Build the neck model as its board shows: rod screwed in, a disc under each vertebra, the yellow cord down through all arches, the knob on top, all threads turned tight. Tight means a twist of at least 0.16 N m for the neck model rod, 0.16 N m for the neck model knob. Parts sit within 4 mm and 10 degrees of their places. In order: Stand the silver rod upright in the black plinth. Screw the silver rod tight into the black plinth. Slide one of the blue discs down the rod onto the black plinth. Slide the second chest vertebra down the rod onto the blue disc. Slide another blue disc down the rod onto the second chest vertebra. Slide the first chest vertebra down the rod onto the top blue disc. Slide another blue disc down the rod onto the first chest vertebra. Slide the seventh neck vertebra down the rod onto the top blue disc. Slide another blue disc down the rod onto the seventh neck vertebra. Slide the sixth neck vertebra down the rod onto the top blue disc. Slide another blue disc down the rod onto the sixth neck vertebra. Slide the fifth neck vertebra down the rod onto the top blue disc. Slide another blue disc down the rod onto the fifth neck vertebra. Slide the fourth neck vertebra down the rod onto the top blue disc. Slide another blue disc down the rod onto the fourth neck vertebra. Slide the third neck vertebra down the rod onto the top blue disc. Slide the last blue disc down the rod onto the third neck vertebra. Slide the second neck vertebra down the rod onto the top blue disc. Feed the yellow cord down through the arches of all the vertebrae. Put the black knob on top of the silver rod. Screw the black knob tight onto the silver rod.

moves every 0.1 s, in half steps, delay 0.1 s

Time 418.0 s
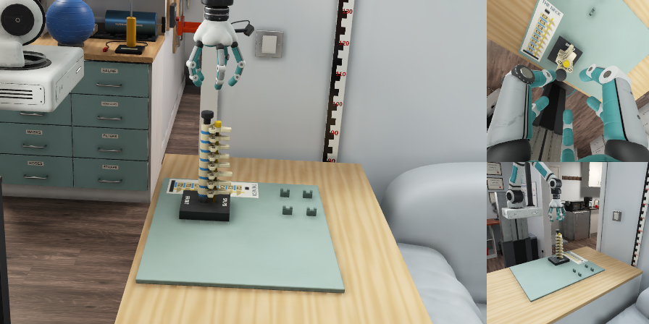C521 R486608678500600500466500406070t500457647i541486647m525535647r475535647l459486647e409486646

done
